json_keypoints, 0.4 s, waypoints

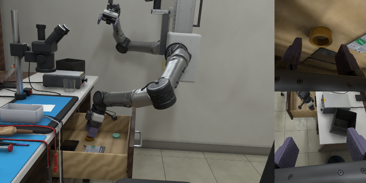R 462 -82 556, 13 81 -56, 97 2 25, 94. L 466 418 46, 32 12 -94, -34 94 0, 66. Base. Camera 258 1511 565, -1 -96 -27, -100 -1 6
{"right": {"points": [446.4, -179.3, 623.9, 407.0, -82.7, 541.7, 517.2, -80.4, 570.6]}, "left": {"points": [427.5, 403.8, 158.8, 450.8, 458.1, 45.8, 480.3, 377.3, 45.9]}, "base": [0.0, 0.0, 0.000]}

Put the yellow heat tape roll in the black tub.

{"right": {"points": [445.9, -179.3, 623.8, 406.5, -82.6, 541.6, 516.7, -80.3, 570.5]}, "left": {"points": [433.7, 405.5, 133.0, 457.0, 459.8, 20.1, 486.6, 379.1, 20.0]}, "base": [-0.1, 0.0, 0.000]}
